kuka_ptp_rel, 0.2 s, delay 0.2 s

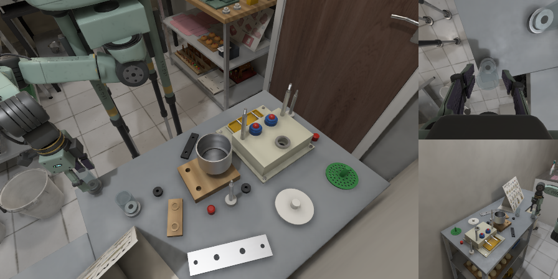R joints 102 103 -72 117 110 -100 -60, 533 -265 74, 0 0 -100, 98 -19 0, 57. Torso joints 596. Base. Camera 990 -92 609, -56 27 -78, 50 86 -6

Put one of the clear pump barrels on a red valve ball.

PTP_REL {A1 -0.04, A2 -0.02, A3 0.01, A4 -0.11, A5 0.11, A6 -0.08, A7 -0.04}
GRIP(11.2)
